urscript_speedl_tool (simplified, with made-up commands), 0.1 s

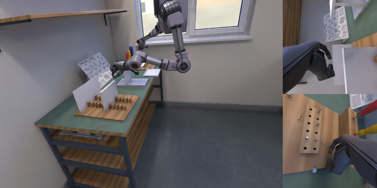R -59 558 2010, 17 92 36, -70 37 -60, 7, tips 15 31 109, 22 62 110, 5 43 74, -11 40 66, -27 38 59. L -257 392 1049, -79 57 -21, 39 21 -90, 6, tips 16 -31 108, 22 -62 110, 5 -43 74, -11 -40 66, -27 -38 59. Base. Camera 1417, -5 47 88, 99 11 0

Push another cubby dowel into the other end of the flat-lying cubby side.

right: speedl(in_tool([0.053, 0.091, -0.005, -0.37, 0.34, 0.26]), a=5)
right: rq_move(236)
right: set_thumb([0.000, 0.000, 0.000])
right: set_index([0.000, 0.000, 0.000])
right: set_middle([0.000, 0.000, 0.000])
right: set_ring([0.000, 0.000, 0.000])
right: set_little([0.000, 0.000, 0.000])
left: speedl(in_tool([0.000, 0.000, 0.000, 0.00, 0.00, 0.00]), a=5)
left: rq_move(237)
left: set_thumb([0.000, 0.000, 0.000])
left: set_index([0.000, 0.000, 0.000])
left: set_middle([0.000, 0.000, 0.000])
left: set_ring([0.000, 0.000, 0.000])
left: set_little([0.000, 0.000, 0.000])
set_base([0.000, 0.000, 0.00])
